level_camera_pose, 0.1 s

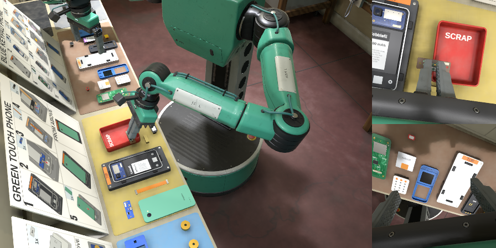R -331 734 1010, 0 100 0, -79 0 61, 110. L -159 820 681, -38 91 -16, -40 0 92, 8. Base. Camera 1680, 0 75 66, 100 -1 0
R417683503500600500421500561110 L460705420462591484460500592008 B500500500

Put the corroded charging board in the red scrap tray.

L453705427461591483459500591007
